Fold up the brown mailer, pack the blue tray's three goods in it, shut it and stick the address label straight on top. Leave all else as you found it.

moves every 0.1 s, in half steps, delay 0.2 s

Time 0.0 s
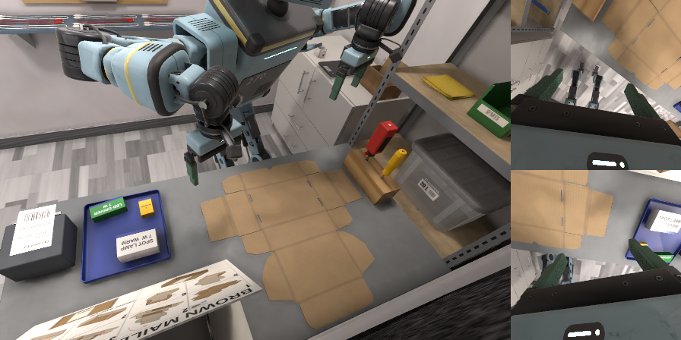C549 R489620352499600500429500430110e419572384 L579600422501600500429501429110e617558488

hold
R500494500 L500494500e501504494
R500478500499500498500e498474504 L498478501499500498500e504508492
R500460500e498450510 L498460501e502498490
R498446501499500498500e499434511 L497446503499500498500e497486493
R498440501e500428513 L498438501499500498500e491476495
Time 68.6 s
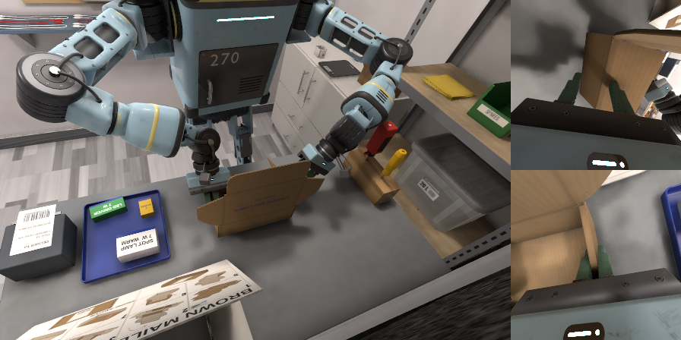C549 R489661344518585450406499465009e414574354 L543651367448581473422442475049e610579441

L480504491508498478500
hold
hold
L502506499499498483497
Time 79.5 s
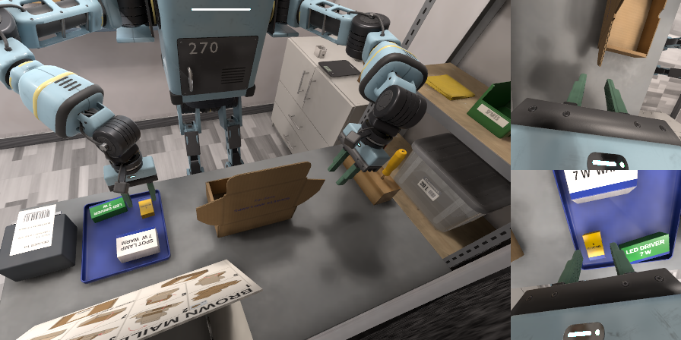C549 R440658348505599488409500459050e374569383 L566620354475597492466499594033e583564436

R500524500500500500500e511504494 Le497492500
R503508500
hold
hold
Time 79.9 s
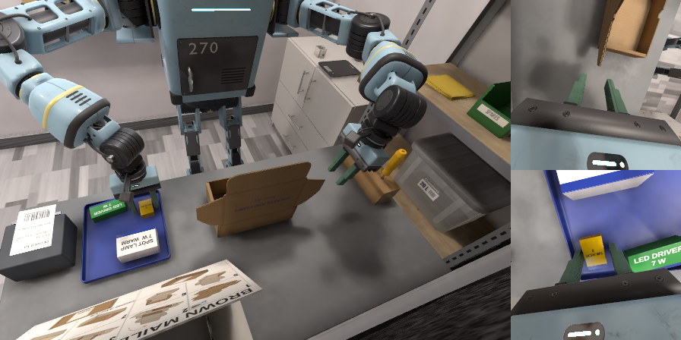C549 R440665348506599487409500459046e376571382 L567620355475597492466499594033e583563436

hold
R500498500500500500496
hold
R500500500500500500496
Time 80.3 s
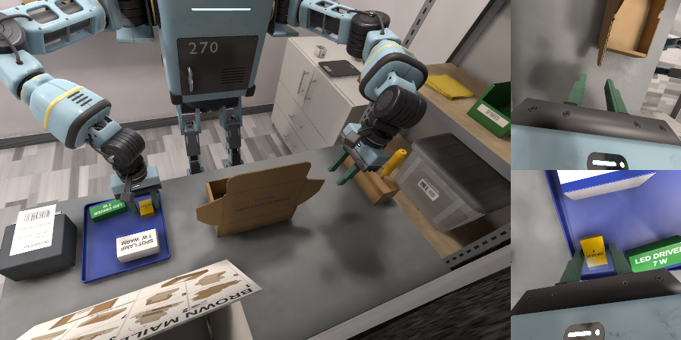C549 R440665348506599487409500459046e376571382 L566620355475597492466499594033e583563436

R500500500500500500496
R500500500500500500496
R500500500500500500496
R500500500500500500496
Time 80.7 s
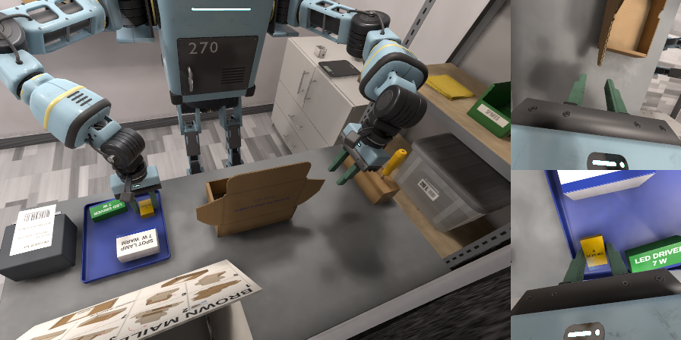C549 R440665348506599487409500459036e376571382 L567620355475597492466499594033e583563436

R500500500500500500496
hold
R500500500500500500496
R500482500
R500448500500500500505
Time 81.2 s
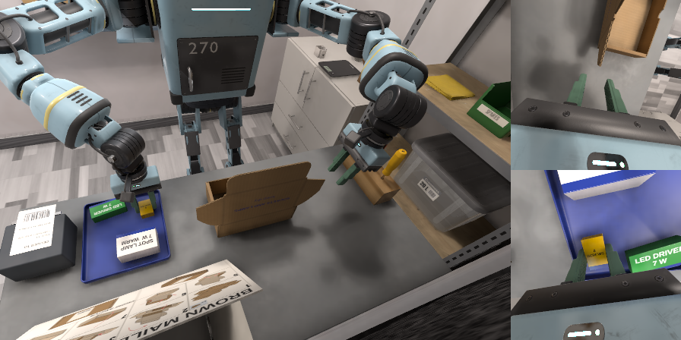C549 R440665348506599487409500459033e376571382 L567620355475597492466499594033e583563436

R504418499
R509404498
R528412493500502500500e509460498
R556428483500504500500e542462482
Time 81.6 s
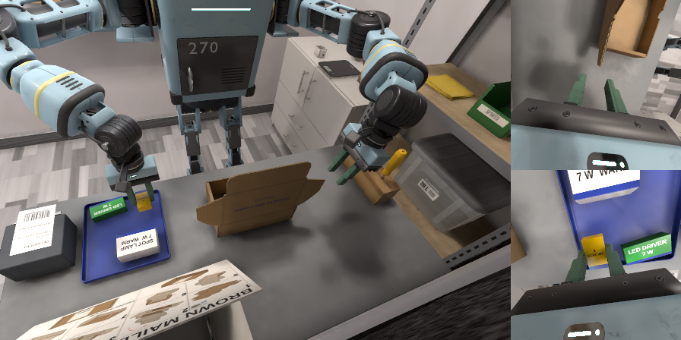C549 R441650348506599487409500459033e373566384 L567620355475597492466499594033e583563436

R582452477501506502500e570474469
R595474480500506500500e586486467
R601490491500506500500
R599498508
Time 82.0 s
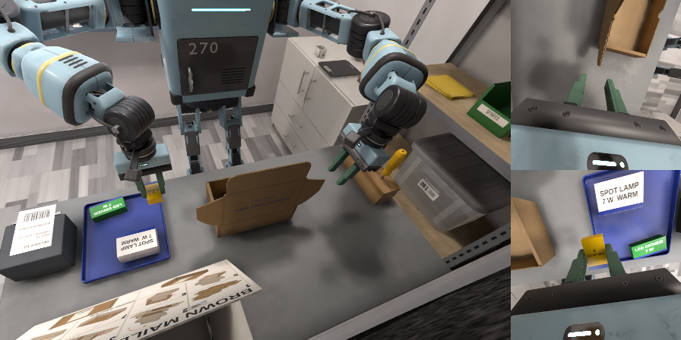C549 R456639344505599487407500462033e386560379 L567620355475597492466499594033e583563436

R597504525500504500500
R596508536e582500487
R592510541e581500492
R595512544e582504496
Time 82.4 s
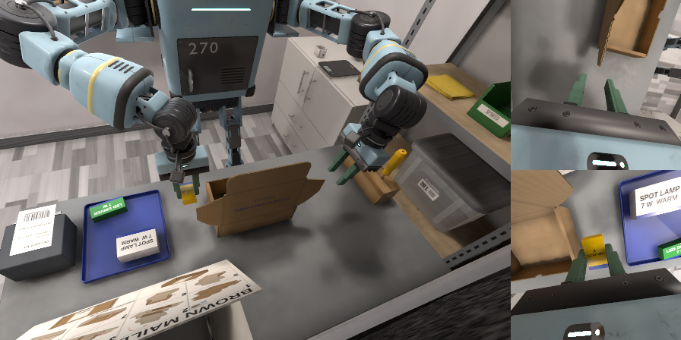C549 R477639347504599487406499465033e404560374 L566620355475597492466499594033e583563436

R592512544e584510499
R594510543499502498500e583508505
R587512541e582510509
R577510535e573512511
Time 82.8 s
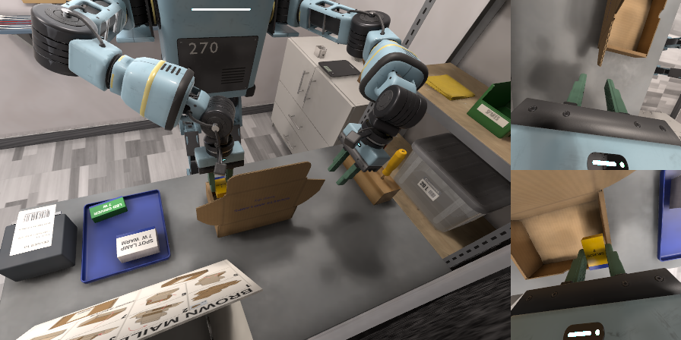C549 R497642357504599487406499466033e423562374 L566620355475597492466499594033e583563436

R557504526502500499500e552508510
R526504513
hold
hold
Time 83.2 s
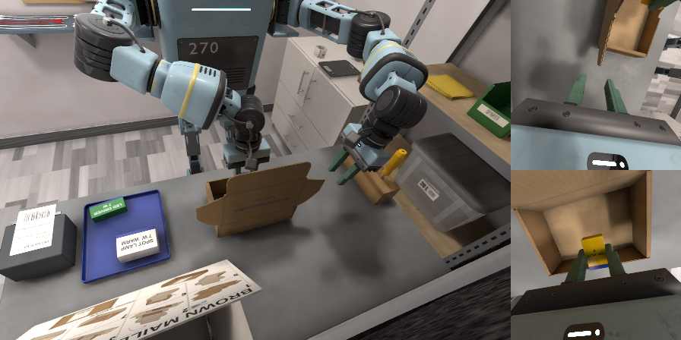C549 R509643362505599487406500466033e434563376 L567620355475597492466499594033e583563436

R498500501
R498518501
R497552503
R497580503
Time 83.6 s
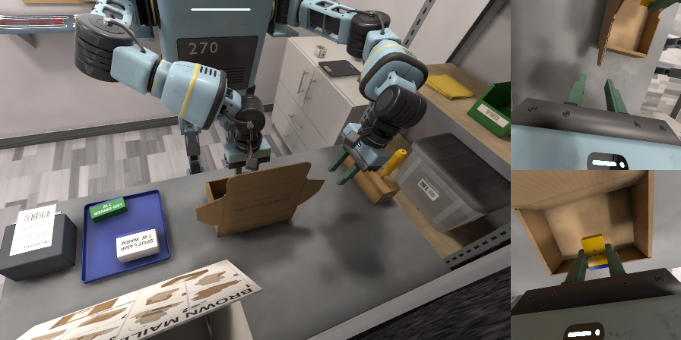C549 R509644362505599487406500466033e434564375 L567620355475597492466499594033e583563436

R497588500
R499576498e515540506
R500554500
R500530500
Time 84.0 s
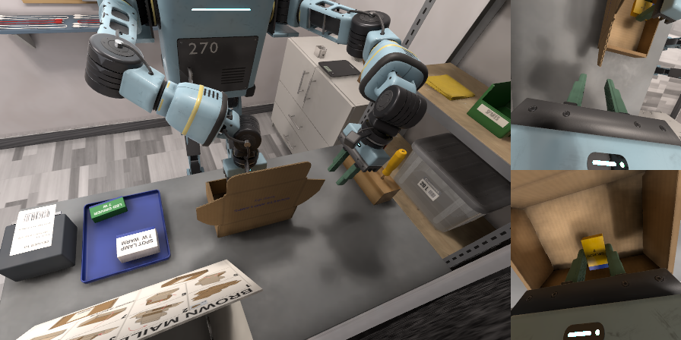C549 R508661362505599487406500466033e436574376 L567620354475597492466499594033e583563436

R498514501
R500502500500500500511
hold
hold
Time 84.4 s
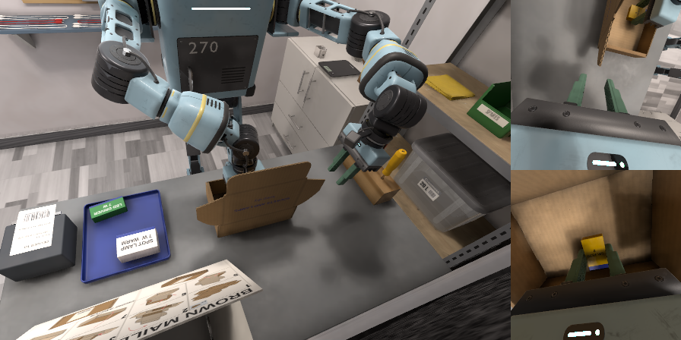C549 R509665362505599487406500466035e437576376 L567620355475597492466499594033e582563436

R500500500
R500478500
R500442500
R500410500
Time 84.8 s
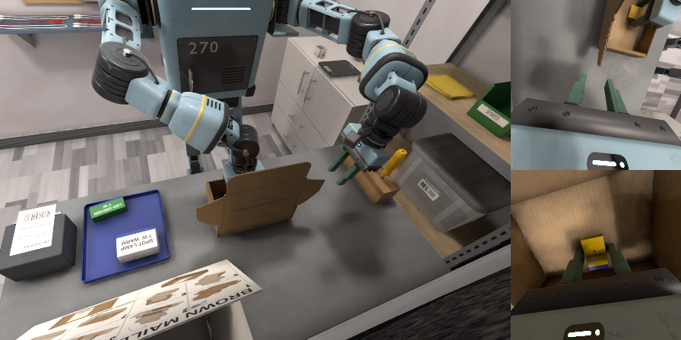C549 R509664362505599487406500466044e437576376 L567620355475597492466499594033e582563435

R498396501e485436497
R484404493500496500500e471438495
R458428480500488500500
R430460467500480500500
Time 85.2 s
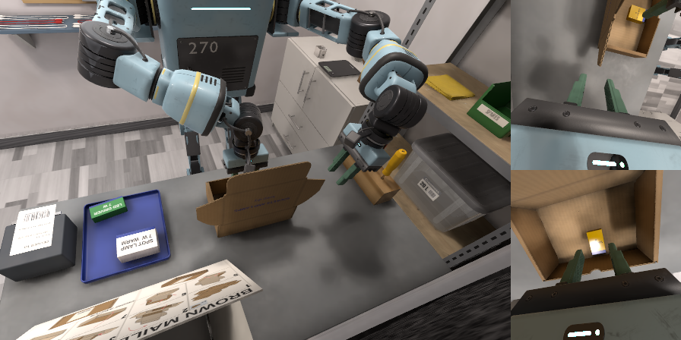C549 R507644362505599487406500465044e432563375 L567620355475597492466499594033e582563436

R412484458500474500500
R404500454500472500500e407496496
R401504454500472500500e408498500
R401502454498470501500e410502506
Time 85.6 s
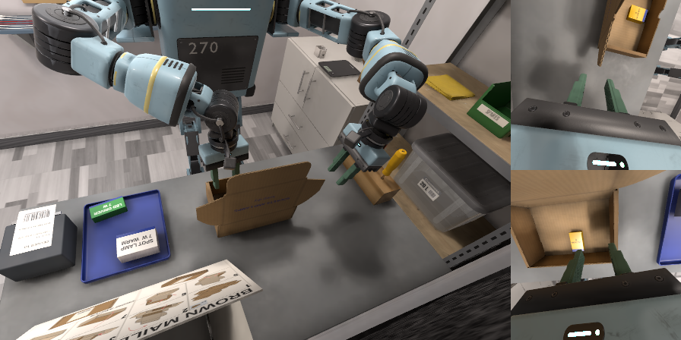C549 R490639354508599488414500449044e413560374 L566620354475597492466499594033e583563436

R403506453500466503500e412510509
R406506447498456501538e420512513
R412514445500446500500e433518513
R425512445500440500500e450518512
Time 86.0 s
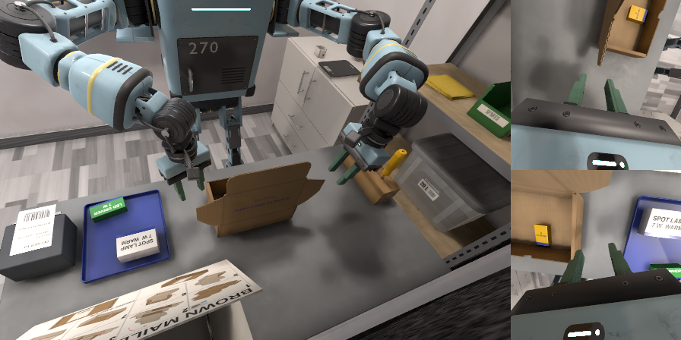C549 R469640344510599490430500428047e395562376 L567620355475597492466499594033e583563435

R437516448498438501500e468522508
R450518451498436501500e483522504
R457518453498436501500e496520501
R462518456498436501500
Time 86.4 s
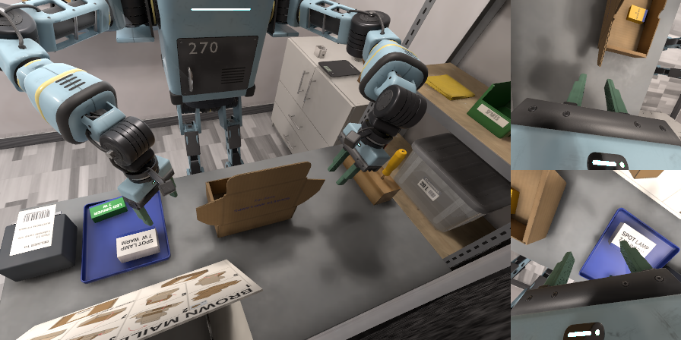C549 R455643333513599496468500405082e387566378 L566620355475597492466499594033e583563436

R465516456498436501500
R466520458498436501500
R466518458498438501500
R474512467500452500500
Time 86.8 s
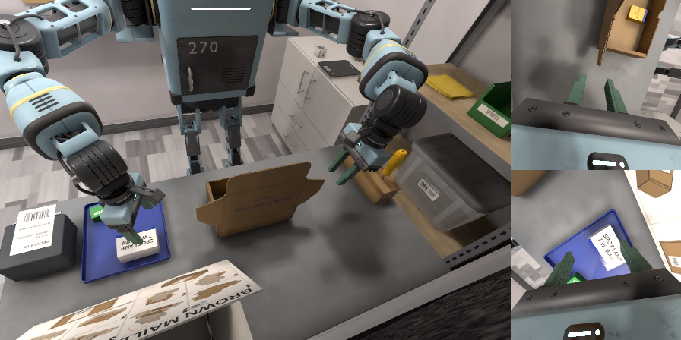C549 R447647324514599502515500401082e389572377 L566620355475597492466499594033e582563436

R487506484500476500500
hold
hold
hold
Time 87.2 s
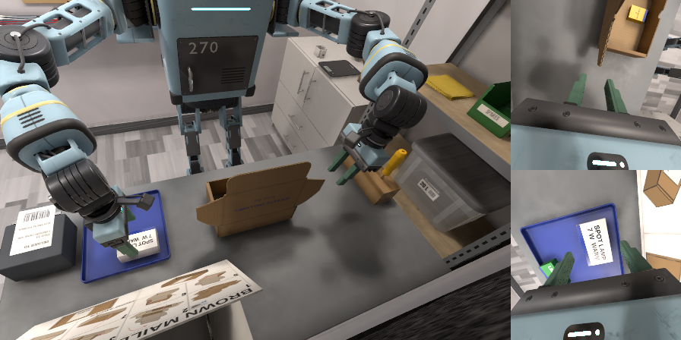C549 R444648320513599506536501407082e391574376 L567620355475597492466499594033e582563436

hold
R502530499500500500496
R503558500e513522497
R503568503500500500496
R502554499499500498496
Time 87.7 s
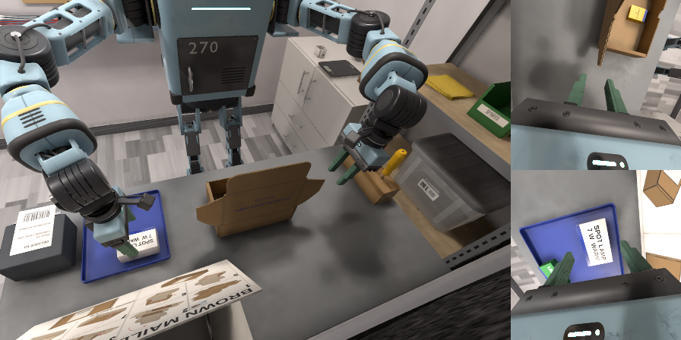C549 R444653320513599505536501407078e393577376 L567620355475597492466499594033e583563436

R499530498
R498512501500500500496
hold
R500500500498500501496
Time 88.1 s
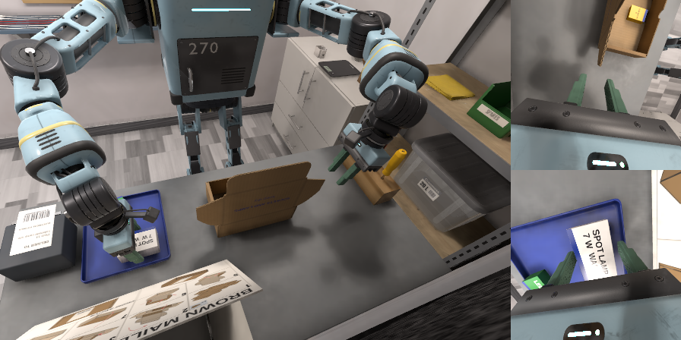C549 R444662320513599505536500407070e394581376 L567620355475597492466499594033e583563436

R502500499
R500498500500500500496
hold
R500500500500500500496
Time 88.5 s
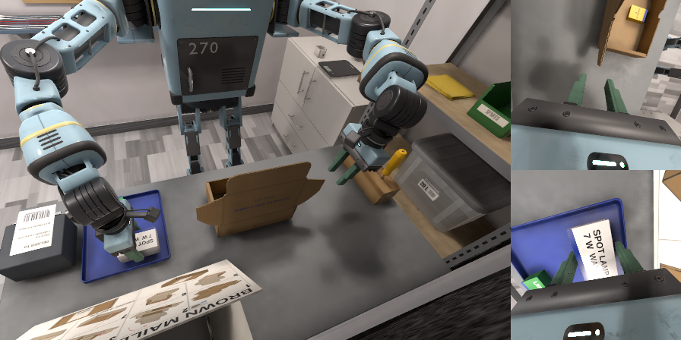C549 R444662320513599505536500407062e394580376 L567620355475597492466499594033e583563436

hold
R500500500500500500496
R500500500
R500494500500500500496
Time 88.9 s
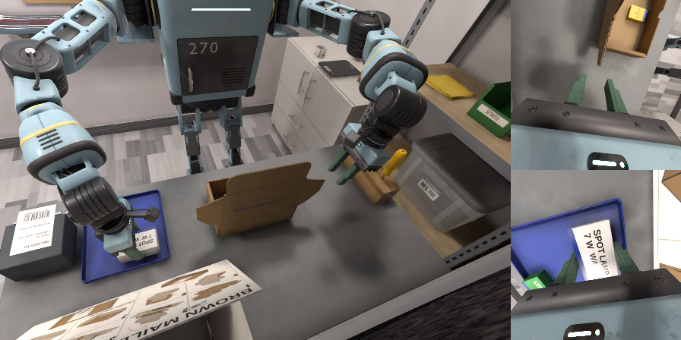C549 R444662320513599505536500407058e394580376 L567620355475597492466499594033e583563436

R500462500
R503426500500502500505
R507406505500508500500e480448504
R510410515502516499500e481448505
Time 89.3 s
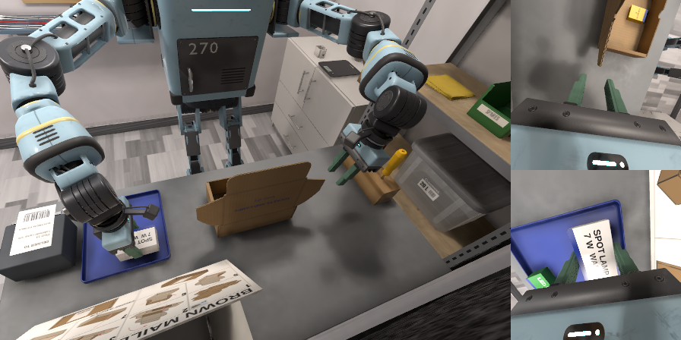C549 R444654320513599504535500406057e392577376 L566620354475597492466499594033e583563436

R517430525502532499500e478458508
R525454531502548499500e479468506
R530480540503558500500
R534486542500562500500
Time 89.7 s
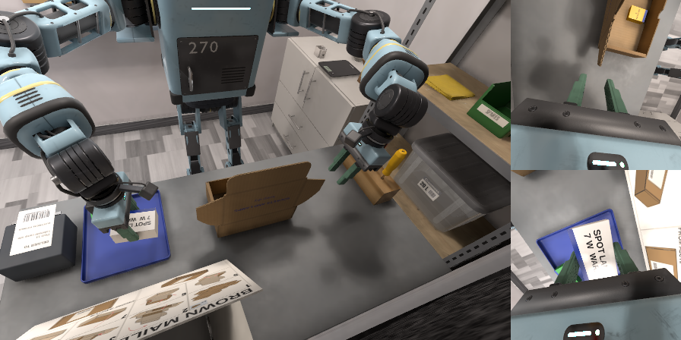C549 R448639324514599502513500401057e388567378 L566620355475597492466499594033e582563435

R535490544500562500500
R537496542502562499500
R544498544502562499500e516482497
R554498544502562499500e528480493
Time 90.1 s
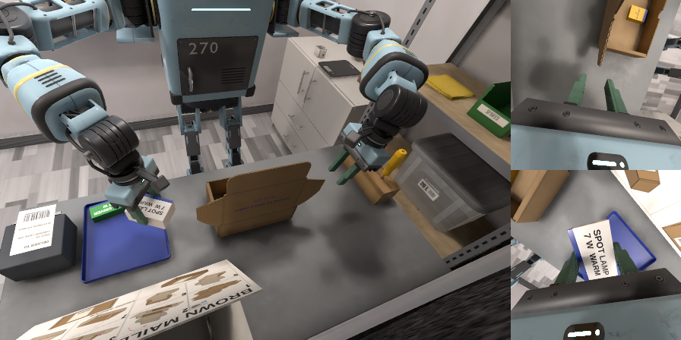C549 R455638333513599495468500405057e386564378 L567620355475597492466499594033e583563436

R569498547502560499500e547482488
R582504547503556500500e564490484
R595498539500544500500e580490484
R602502534502532499500e592496487
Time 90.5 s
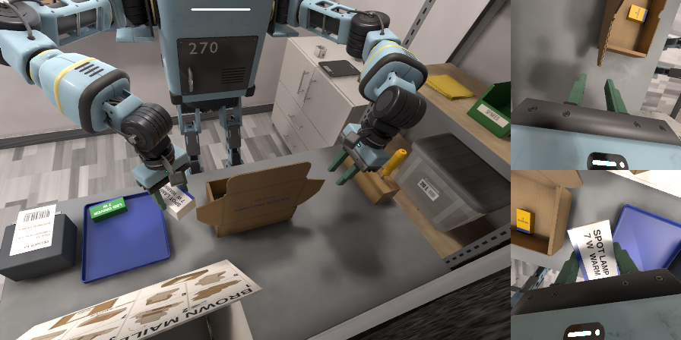C549 R469638343510599490431500427057e395561376 L566620355475597493466499594033e583563435

R603506532502526499500
R604502530499524498500
R605504531500522500500
R605502531500522500500e603506510
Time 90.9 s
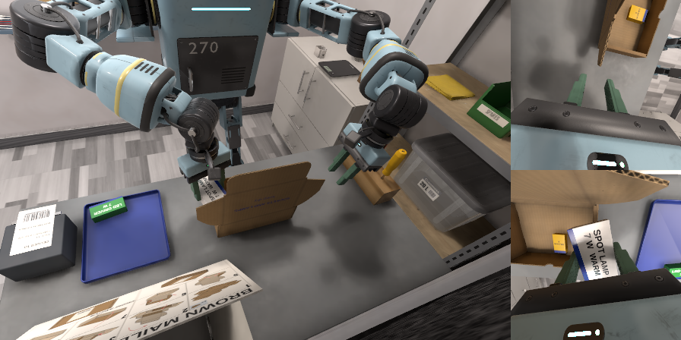C549 R491638349508599488417500444057e415561374 L567620354475597492466499594033e582563436

R604502530500522500500e603504517
R601504529500522500500e601510524
R594504527502520499500e594516527
R580500523499518498500
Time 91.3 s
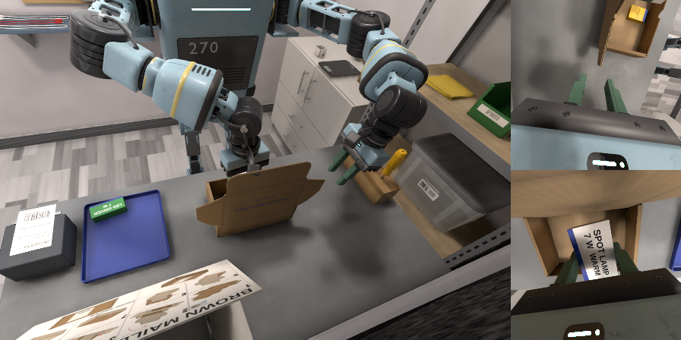C549 R513639355505599488409500458057e438563377 L567620355475597492466499594033e583563435

R546500512499510498500
R515500506
hold
hold
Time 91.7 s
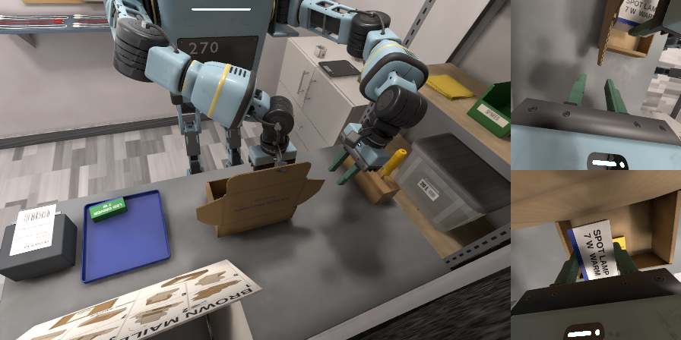C549 R525640358505599487406500466057e449565380 L567620355475597492466499594033e583563436

R502534490
R506570485
R505592491
R502584496e518548509
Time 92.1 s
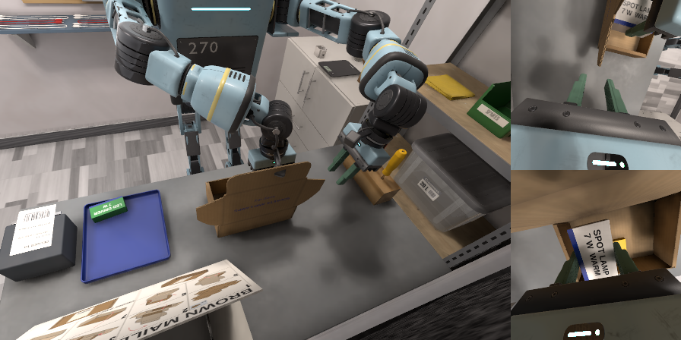C549 R525647357505599487406500466057e450570381 L567620355475597492466499594033e583563436

R500566500
R498542501
R500518500
R500506500500500500511
